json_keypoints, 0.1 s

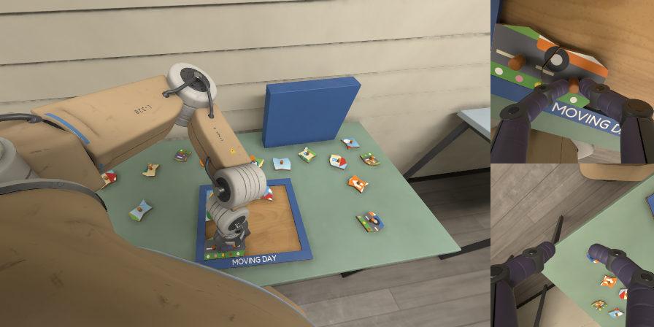R 320 -291 326, 0 0 -100, 0 100 0, 33, tips 0 -25 146, 0 25 146. L 206 154 38, 0 0 -100, 89 -45 0, 8, tips 0 14 147, 0 -10 147. Base. Head 31 52. Camera 85 38 628, 53 33 -78, 52 -85 0
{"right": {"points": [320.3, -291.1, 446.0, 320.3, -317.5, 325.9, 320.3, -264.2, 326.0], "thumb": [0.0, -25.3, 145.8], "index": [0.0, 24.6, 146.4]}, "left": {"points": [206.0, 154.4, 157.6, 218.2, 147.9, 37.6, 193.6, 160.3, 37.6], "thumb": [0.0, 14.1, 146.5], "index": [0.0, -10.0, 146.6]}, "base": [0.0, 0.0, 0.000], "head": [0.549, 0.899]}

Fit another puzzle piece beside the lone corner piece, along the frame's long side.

{"right": {"points": [320.3, -291.1, 446.0, 320.3, -317.9, 325.9, 320.3, -263.8, 326.0], "thumb": [0.0, -25.4, 145.9], "index": [0.0, 25.5, 146.7]}, "left": {"points": [205.7, 154.7, 155.7, 217.6, 148.3, 35.7, 193.6, 160.4, 35.7], "thumb": [0.0, 15.0, 146.5], "index": [0.0, -11.0, 146.5]}, "head": [0.548, 0.899]}
